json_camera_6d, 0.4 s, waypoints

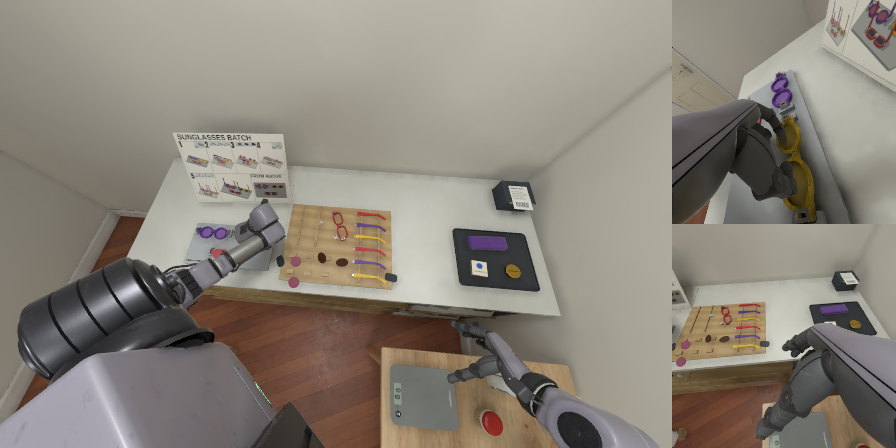R 268 282 511, -57 38 73, 44 -61 66, 96, tips 15 -12 123, 26 105 124, 5 106 125, -16 106 122, -40 102 103. L -344 48 942, 0 39 92, 99 -11 5, 16, tips 15 -24 108, 23 -67 110, 5 -44 66, -12 -42 59, -28 -39 53. Base. Head 46 65. Camera 1727, 0 -42 -91
{"right": {"position": [0.268, 0.282, 0.511], "rotation": [-0.694, -0.697, -0.180, 0.443, -0.610, 0.657], "gripper": 0.096, "thumb": [0.015, -0.012, 0.123], "index": [0.026, 0.105, 0.124], "middle": [0.005, 0.106, 0.125], "ring": [-0.016, 0.106, 0.122], "little": [-0.040, 0.102, 0.103]}, "left": {"position": [-0.344, 0.048, 0.942], "rotation": [-0.123, -0.915, 0.385, 0.992, -0.114, 0.046], "gripper": 0.016, "thumb": [0.015, -0.024, 0.108], "index": [0.023, -0.067, 0.110], "middle": [0.005, -0.044, 0.066], "ring": [-0.012, -0.042, 0.059], "little": [-0.028, -0.039, 0.053]}, "base": [0.000, 0.000, 0.000], "head": [0.794, 1.137]}

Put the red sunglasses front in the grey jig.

{"right": {"position": [0.268, 0.282, 0.511], "rotation": [-0.694, -0.697, -0.179, 0.443, -0.610, 0.657], "gripper": 0.096, "thumb": [0.015, -0.012, 0.123], "index": [0.026, 0.105, 0.124], "middle": [0.005, 0.106, 0.125], "ring": [-0.016, 0.106, 0.122], "little": [-0.040, 0.102, 0.103]}, "left": {"position": [-0.260, 0.019, 0.910], "rotation": [0.146, -0.909, 0.390, 0.989, 0.133, -0.061], "gripper": 0.016, "thumb": [0.016, -0.025, 0.108], "index": [0.022, -0.068, 0.110], "middle": [0.005, -0.044, 0.073], "ring": [-0.012, -0.040, 0.066], "little": [-0.027, -0.038, 0.059]}, "base": [0.000, 0.000, 0.000], "head": [0.794, 1.137]}
